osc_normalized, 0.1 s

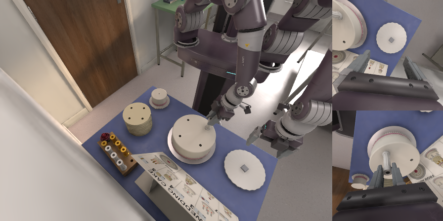R 324 71 175, 16 -28 -95, 88 48 1, 25. L 400 279 246, 0 0 -100, 0 100 0, 94. Base. Camera 760 67 765, -53 -28 -80, -47 88 0

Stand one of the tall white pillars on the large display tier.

[0.000, 0.000, 0.000, 0.000, 0.000, 0.000, 0.27, 0.000, 0.000, 0.000, 0.000, 0.000, 0.000, -1.00, 0.000, 0.000, 0.000]
